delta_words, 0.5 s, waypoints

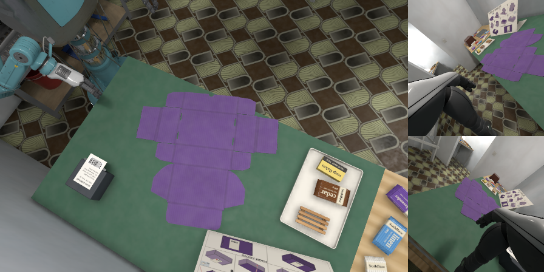R -521 850 477, 0 100 0, 90 0 -44, 96, tips 15 -12 123, 21 106 124, 4 106 125. L -285 703 718, 0 100 0, -90 0 44, 96, tips 15 12 123, 21 -106 124, 4 -106 125. Base. Camera 1847, -8 95 31, 100 8 0

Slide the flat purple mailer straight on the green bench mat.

R right 1 tipaway 0 L right 1 tipaway 0 B550589410
